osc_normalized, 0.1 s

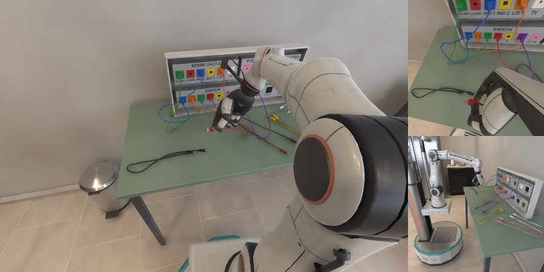R 493 64 141, -47 51 -73, 84 -1 -55, 0, tips 25 51 154, 26 79 157, 9 64 89, -15 61 79, -31 60 72. Base. Camera 22 148 583, 71 -7 -70, -10 -100 0

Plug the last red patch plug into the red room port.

[0.021, 0.008, 0.025, 0.008, 0.053, -0.105, 1.00, 0.000, 0.000, 0.000, 0.000, 0.000, 0.000, 0.000, 0.000, 0.000, 0.000, 0.000, 0.000, 0.000, 0.000, 0.000, 0.000, 0.000, 0.000]
